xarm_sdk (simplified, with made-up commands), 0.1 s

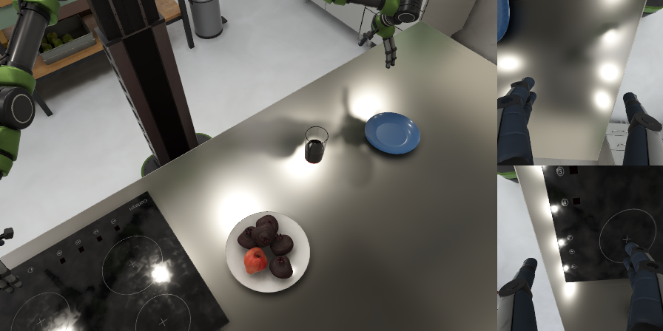R 529 -682 133, 0 0 -100, 100 0 0, 126, tips 0 -75 146, 12 74 147, -12 74 147. L 529 682 132, 0 0 -100, -100 0 0, 126, tips 0 75 145, 12 -74 147, -12 -74 147. Camera 1200 -298 1060, -48 28 -83, 57 82 -5
right.set_servo_cartesian([529.3, -682.0, 133.2, -179.9, 0.0, 90.0])
right.set_gripper_position(850)
right.move_thumb(0.0, -74.8, 145.6)
right.move_index(11.5, 73.6, 146.8)
right.move_middle(-11.5, 73.6, 146.8)
left.set_servo_cartesian([529.3, 682.3, 132.1, 179.9, 0.1, -90.1])
left.set_gripper_position(850)
left.move_thumb(0.0, 75.2, 145.4)
left.move_index(11.5, -74.1, 146.5)
left.move_middle(-11.5, -74.1, 146.5)

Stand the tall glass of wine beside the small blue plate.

right.set_servo_cartesian([529.5, -682.3, 132.9, -179.9, 0.0, 90.0])
right.move_thumb(0.0, -73.8, 145.6)
right.move_index(11.5, 72.6, 146.8)
right.move_middle(-11.5, 72.6, 146.8)
left.set_servo_cartesian([529.6, 681.8, 131.7, 179.9, 0.1, -90.1])
left.move_thumb(0.0, 74.2, 145.4)
left.move_index(11.5, -73.1, 146.5)
left.move_middle(-11.5, -73.1, 146.5)
